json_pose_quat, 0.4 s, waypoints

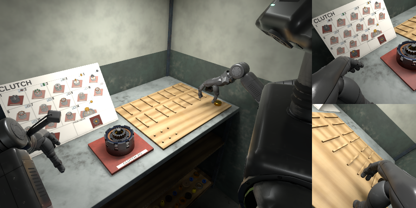R 335 -552 836, 9 0 -100, 98 -15 9, 56, tips 15 11 124, 24 82 125, 6 82 125, -10 40 66, -21 39 59. L 592 147 901, -17 -30 -94, -87 49 0, 96, tips 15 12 123, 21 -106 124, 4 -106 125, -13 -107 122, -28 -104 102. Base. Camera 132 371 1349, 41 -74 -52, -87 -50 2
{"right": {"position": [0.335, -0.552, 0.836], "rotation": [0.030, 0.758, 0.651, 0.036], "gripper": 0.056, "thumb": [0.015, 0.011, 0.124], "index": [0.024, 0.082, 0.125], "middle": [0.006, 0.082, 0.125], "ring": [-0.010, 0.040, 0.066], "little": [-0.021, 0.039, 0.059]}, "left": {"position": [0.592, 0.147, 0.901], "rotation": [0.150, 0.499, -0.849, 0.086], "gripper": 0.096, "thumb": [0.015, 0.012, 0.123], "index": [0.021, -0.106, 0.124], "middle": [0.004, -0.106, 0.125], "ring": [-0.013, -0.107, 0.122], "little": [-0.028, -0.104, 0.102]}, "base": [0.000, 0.000, 0.000]}

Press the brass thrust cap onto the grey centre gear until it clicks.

{"right": {"position": [0.289, -0.647, 0.824], "rotation": [0.001, 0.812, 0.583, 0.001], "middle": [0.006, 0.083, 0.125], "ring": [-0.010, 0.040, 0.065]}}
